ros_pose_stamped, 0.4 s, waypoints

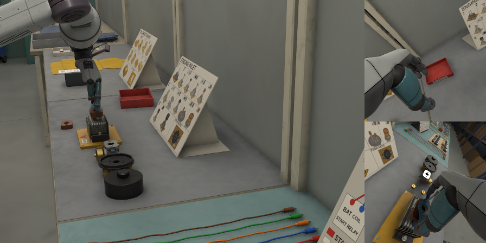R 592 -85 136, 0 -1 -100, -3 -100 1, 63, tips 21 2 154, 22 113 155, 9 56 79. L 608 360 314, 0 0 -100, -100 0 0, 70, tips 21 -13 153, 34 -103 155, 9 -103 154. Base. Camera 382 -1827 628, 28 91 -31, 95 -31 -3
right_pose: {position: {x: 0.5922, y: -0.0850, z: 0.1363}, orientation: {x: 1.000, y: -0.016, z: 0.002, w: 0.006}}
right_gripper: {position: 0.0625}
right_thumb: {thumb_x: 0.0213, thumb_y: 0.0015, thumb_z: 0.1538}
right_index: {index_x: 0.0215, index_y: 0.1131, index_z: 0.1546}
right_middle: {middle_x: 0.0088, middle_y: 0.0557, middle_z: 0.0792}
left_pose: {position: {x: 0.6077, y: 0.3598, z: 0.3140}, orientation: {x: -0.707, y: 0.707, z: 0.002, w: 0.000}}
left_gripper: {position: 0.0700}
left_thumb: {thumb_x: 0.0214, thumb_y: -0.0126, thumb_z: 0.1534}
left_index: {index_x: 0.0336, index_y: -0.1029, index_z: 0.1547}
left_middle: {middle_x: 0.0088, middle_y: -0.1030, middle_z: 0.1542}
base: {forward: 0.0000, left: 0.0000, turn_left: 0.000}

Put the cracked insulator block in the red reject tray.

right_pose: {position: {x: 0.5930, y: -0.0840, z: 0.1826}, orientation: {x: 1.000, y: -0.013, z: 0.001, w: 0.003}}
right_gripper: {position: 0.0470}
right_thumb: {thumb_x: 0.0215, thumb_y: 0.0092, thumb_z: 0.1544}
right_index: {index_x: 0.0222, index_y: 0.1025, index_z: 0.1555}
right_middle: {middle_x: 0.0088, middle_y: 0.0558, middle_z: 0.0792}
left_pose: {position: {x: 0.6075, y: 0.3599, z: 0.3142}, orientation: {x: -0.707, y: 0.707, z: 0.000, w: 0.000}}
left_gripper: {position: 0.0705}
left_thumb: {thumb_x: 0.0215, thumb_y: -0.0121, thumb_z: 0.1534}
left_index: {index_x: 0.0336, index_y: -0.1030, index_z: 0.1548}
left_middle: {middle_x: 0.0088, middle_y: -0.1029, middle_z: 0.1543}
base: {forward: 0.0001, left: -0.0001, turn_left: 0.000}
